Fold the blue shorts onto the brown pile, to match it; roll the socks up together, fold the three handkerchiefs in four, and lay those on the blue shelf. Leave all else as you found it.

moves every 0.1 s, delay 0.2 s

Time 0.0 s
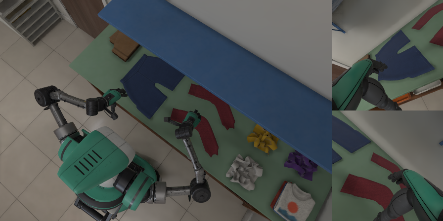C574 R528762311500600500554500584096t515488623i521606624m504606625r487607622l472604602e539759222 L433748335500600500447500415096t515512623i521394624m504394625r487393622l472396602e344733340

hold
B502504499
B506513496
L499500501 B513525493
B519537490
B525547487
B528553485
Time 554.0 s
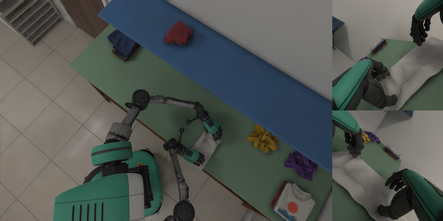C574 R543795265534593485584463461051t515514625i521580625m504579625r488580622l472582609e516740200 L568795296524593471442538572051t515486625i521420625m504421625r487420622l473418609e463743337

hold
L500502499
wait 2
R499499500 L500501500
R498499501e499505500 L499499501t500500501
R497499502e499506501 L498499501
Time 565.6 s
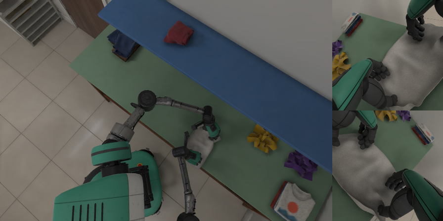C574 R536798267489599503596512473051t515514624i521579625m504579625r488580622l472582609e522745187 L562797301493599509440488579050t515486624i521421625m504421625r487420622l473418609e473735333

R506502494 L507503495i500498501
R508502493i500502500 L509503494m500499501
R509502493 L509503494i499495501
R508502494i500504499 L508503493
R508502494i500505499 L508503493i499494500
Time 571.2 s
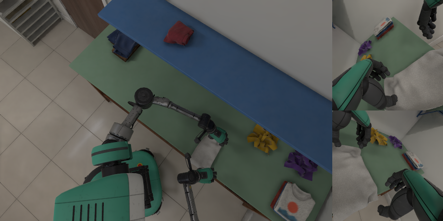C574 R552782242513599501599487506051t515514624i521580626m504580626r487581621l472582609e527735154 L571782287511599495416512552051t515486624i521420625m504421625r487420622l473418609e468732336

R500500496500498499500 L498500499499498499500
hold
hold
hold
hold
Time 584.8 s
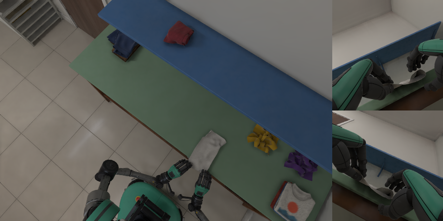C574 R553804241531514594504401513046t515517624i521577625m504577625r487578621l473580609e571765141 L533801253584514553488599493000t515462625i520449626m505451626r487453622l472451609e415783245

R501496499t500505500i500495500m500495500r500495500l500496500
R501495499501499500500i500495500m500495500
R500496499t500504500i500495500m500495500r500495500l500496500
R500496499t500503500i500495500m500495500r500495500l500496500
R499496499t500503500i500495500m500495500r500495500l500496500
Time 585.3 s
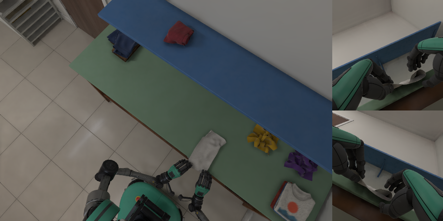C574 R553802241530513594504401513037t515521624i521572625m504572625r487573621l473576609e572764141 L533801252584514553488599493000t515462625i520449626m505451626r487453622l472451609e415783245

R499496499t500504500i500495500m500495500r500495500l500496500
R500497499i500495500m500495500r500495500l500496500
R500497500t500504500i500495500m500495500r500495500l500495500
Rt500504500i500495500m500495500r500495500l500495500e501497503
Rt500504500i500495500m500495500r500495500l500495500
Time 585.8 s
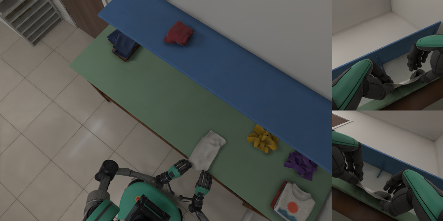C574 R553801241530513594504401513024t515526624i521564625m504564625r487565621l473570609e573764140 L533801252584514553488599493000t515462625i520449626m505451626r487453622l472451609e415783245

Rt500504500i500495500m500495500r500495500l500495500
Rt499504500i500494500m500494500r500495500l500495500
Rt499504500i500494500m500494500r500495500l500495500
Rt500505500i500494500m500494500r500495500l500494500
Rt500505500i500494499m500494499r500495500l500494500
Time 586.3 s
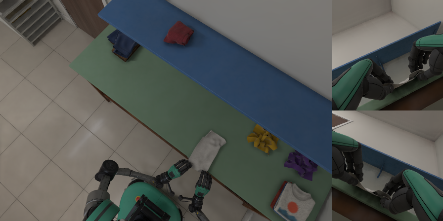C574 R553801241530513594504401513008t515532624i521555626m504555626r487557622l472561609e573763141 L533801252584514553488599493000t515462625i520449626m505451626r487453622l472451609e415783245

Rt500505500i500494499m500494499r500495500l500494500
Rt500505500i500495499m500495500r500495500l500494500
Rt500506500r500495500l500494500
Rt500507500
Rt500505499
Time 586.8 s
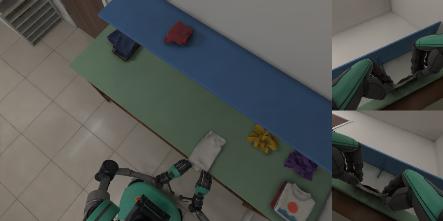C574 R553801241530513594504401513000t515536625i521550625m504549626r487550622l472552610e573763141 L533801252584514553488599493000t515462625i520449626m505451626r487453622l472451609e415783245

Rt501512496i499494498m501495498
Rt502518493i499490496m501494496
Rt502522491i499488495m501493496
hold
hold
Ri496490496
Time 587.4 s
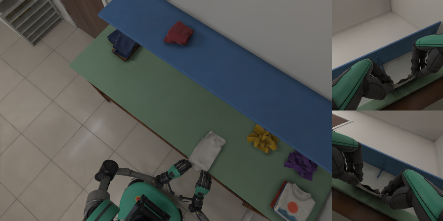C574 R553800241530513594504401513000t516538625i523548625m504548626r487547622l472549610e573763141 L533801252584514553488599493000t515462625i520449626m505451626r487453622l472451609e415783245

R501496500498500501500 L500495501500501501500
R502489501496500502500 L501486502499501502500
R503478503494501502500 L502475505497500504500
R506469505493501502500 L503466508495500507500
R507463507492500502500 L505460511495500508500
R508462510491500502500e511472486 L507458513496500508500e493482514
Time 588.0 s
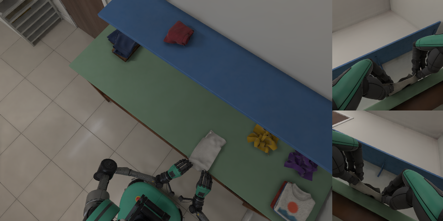C574 R554796241530518594506402517000t515538625i521548625m504548626r487547622l472549610e575759138 L533796253584518552485598491000t515462625i520449626m505451626r487453622l472451609e412781247

R509462512491500503500t502521492e510472489 L509459515496500507500e497481515
R510462514491500503500 L509459517495500507500e500481515
R511462514491500502500 L509459517495500508500e501481514
R510461514491500502500 L509458516496500508500e504480514
R510460513492501502500 L509459516496499507500e506478514
